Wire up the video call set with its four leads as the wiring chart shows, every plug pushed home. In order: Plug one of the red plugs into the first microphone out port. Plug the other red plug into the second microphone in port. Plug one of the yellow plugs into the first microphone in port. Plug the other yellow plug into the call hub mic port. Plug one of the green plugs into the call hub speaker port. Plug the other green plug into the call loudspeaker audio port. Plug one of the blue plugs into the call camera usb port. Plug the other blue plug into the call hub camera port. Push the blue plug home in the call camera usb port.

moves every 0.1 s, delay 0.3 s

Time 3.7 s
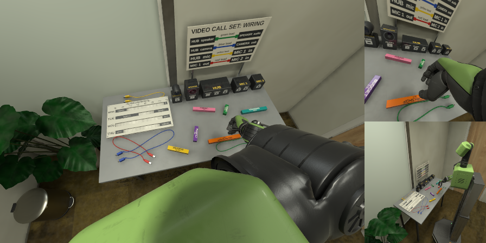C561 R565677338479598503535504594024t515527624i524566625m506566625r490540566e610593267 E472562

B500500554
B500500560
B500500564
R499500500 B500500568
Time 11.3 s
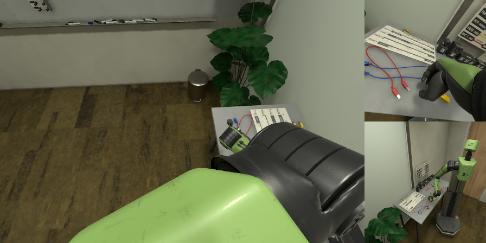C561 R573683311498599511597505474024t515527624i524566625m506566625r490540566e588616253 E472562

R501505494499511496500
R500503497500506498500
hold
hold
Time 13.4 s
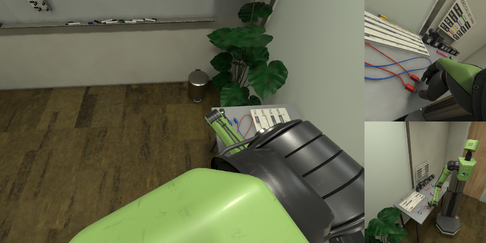C561 R566698325508599490580488442024t515527624i524566625m506566625r490540566e563627279 E472562

hold
R500500500500500500500
hold
hold
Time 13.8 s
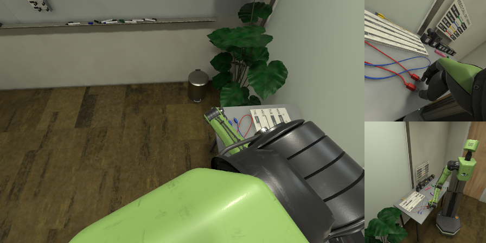C561 R566698325508599489579487441024t515527624i524566625m506566625r490540566e562627281 E472562

hold
hold
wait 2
R507505508501497501500
R513511516502494503500
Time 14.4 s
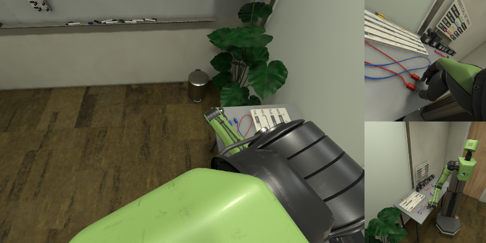C561 R566698325508599489579487441024t515527624i524566625m506566625r490540566e562627281 E472562

R511514513
R504514504501500501500
R500512500500501501500
R499509499
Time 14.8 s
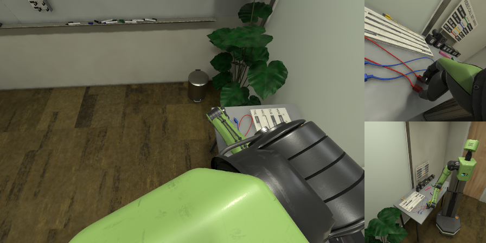C561 R570702330506599491583490445024t515527624i524566625m506566625r490540566e562626284 E472562

R499505500
hold
hold
hold
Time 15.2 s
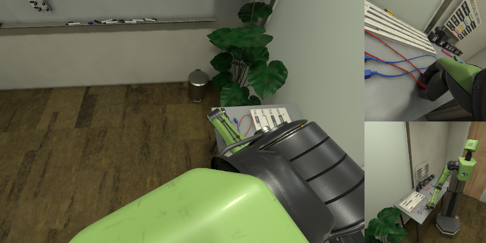C561 R570706330505599490582491444024t515527624i524566625m506566625r490540566e561626286 E472562

Rt500506500i500497501m500495500
hold
Rt500506500i500495500m500495500
Rt500505500i500493500m500495500
Rt500504500i500494500m500495500
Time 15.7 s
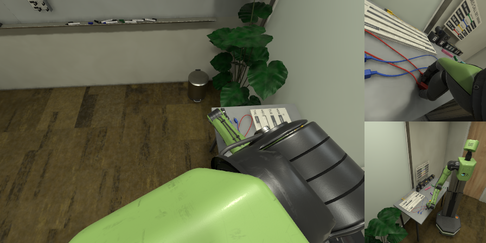C561 R570706330505599491582491444017t515531625i524564626m506563625r490540566e560626286 E472562

R500500499t500505500i500494500m500495500
Rt500504499i499497499m500498499
Rt501512496i498494498m500495497r500500498
Rt502520492i498491496m500492495r500500497
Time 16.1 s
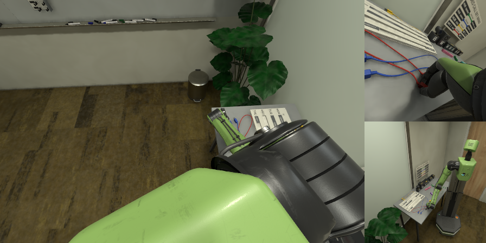C561 R570706330505599491582491444009t515534625i524559626m506558626r490540566e560626286 E472562

Rt503522491i498490496m500490495
Rt503522491i498488495m499489495r500500497
Rr500500497
hold
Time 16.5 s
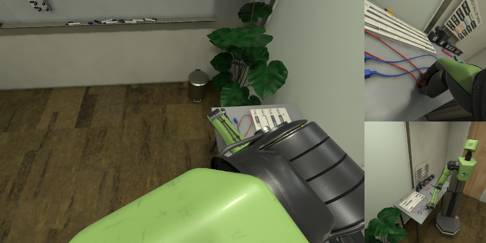C561 R570706329505599491582491444007t515536624i524558626m507558625r490540563e560626285 E472562

Ri498489496r500500497
hold
R500497501
R500493501r500501498
R500487500500500499500
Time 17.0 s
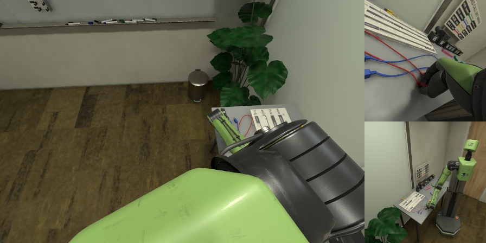C561 R570706329505599491582491444006t515536624i524558625m506558625r490540559e561626285 E472562

R499481499500499498500
R499483499t502521492r500501499
R500492499
R500498500
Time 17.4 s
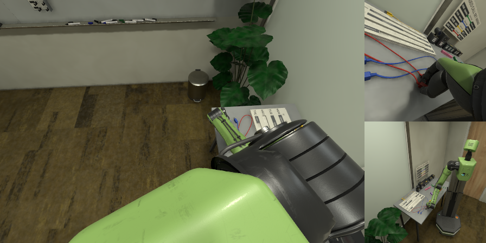C561 R570702330506599491582490444006t515536624i524558626m506558625r490541557e563626284 E472562

Rr500501499
hold
R501491506503498500500
R503477518509494501500
